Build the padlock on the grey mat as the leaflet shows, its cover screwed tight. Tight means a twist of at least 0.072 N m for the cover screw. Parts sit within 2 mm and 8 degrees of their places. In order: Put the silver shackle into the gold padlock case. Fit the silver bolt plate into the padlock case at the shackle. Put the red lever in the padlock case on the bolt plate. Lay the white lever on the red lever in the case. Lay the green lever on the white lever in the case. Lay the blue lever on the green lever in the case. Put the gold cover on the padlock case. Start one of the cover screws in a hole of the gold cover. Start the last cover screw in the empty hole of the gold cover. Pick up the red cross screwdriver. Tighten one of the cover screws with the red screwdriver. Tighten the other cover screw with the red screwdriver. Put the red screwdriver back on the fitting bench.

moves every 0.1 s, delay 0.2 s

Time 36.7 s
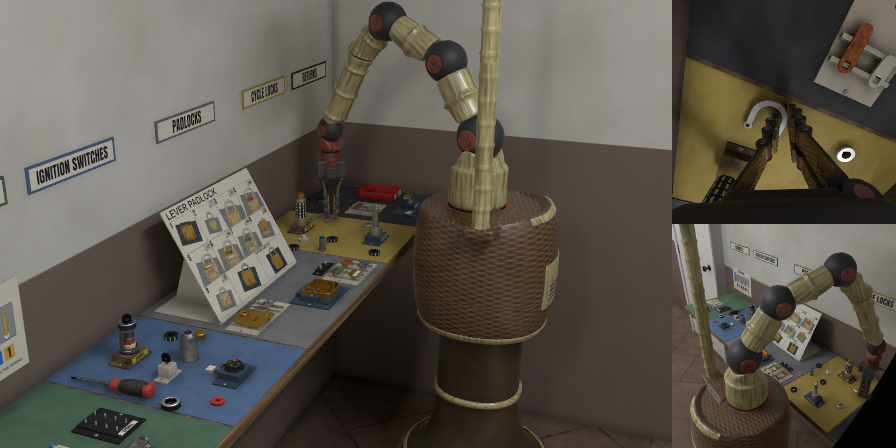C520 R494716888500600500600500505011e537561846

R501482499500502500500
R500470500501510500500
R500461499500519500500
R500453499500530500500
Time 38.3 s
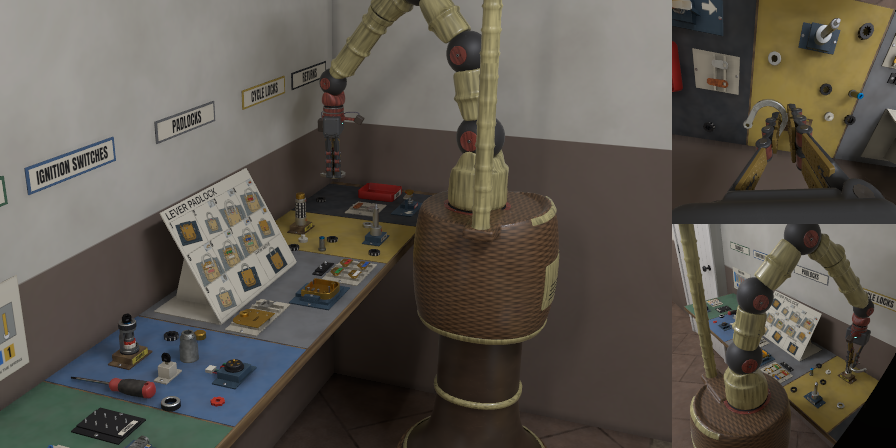C520 R497676866500600501475501403011e556535821

R505498470499538500500
R504498475500531500500
R504498480500524500500
R503498486499517500500
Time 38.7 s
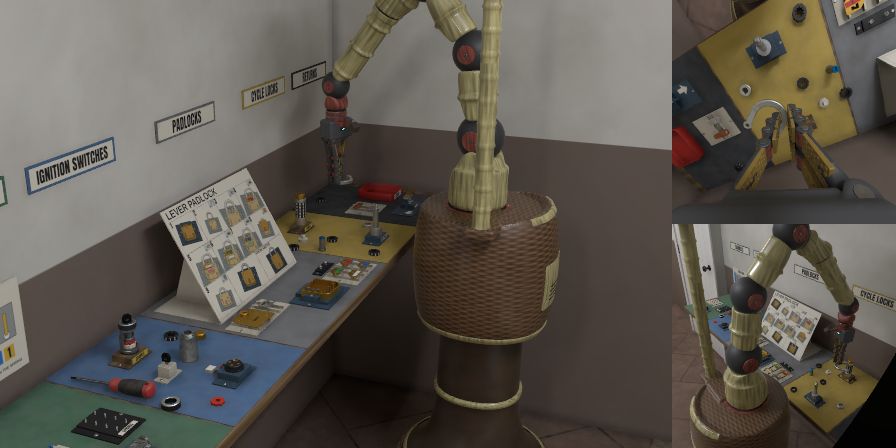C520 R499676851500600500425500434011e560532813

R502498492499511500500
R502499497500506500500
R502499499
hold
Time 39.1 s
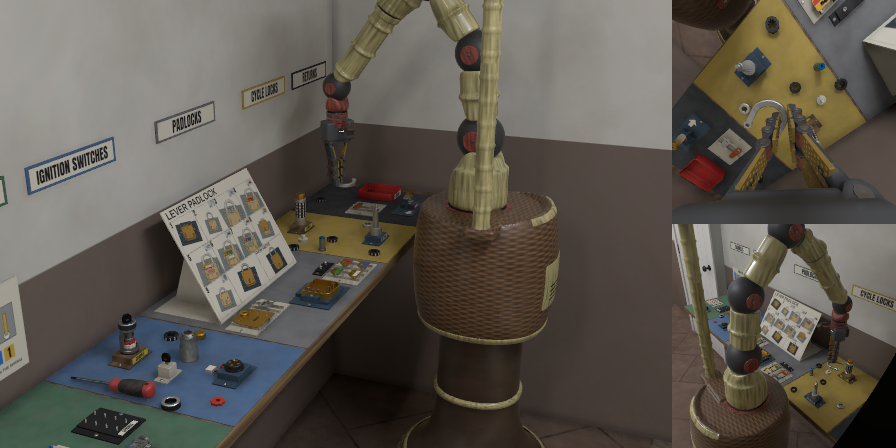C520 R499676846500600500412500453011e561531810

hold
hold
hold
R501498501
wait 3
B500502500
B498506500
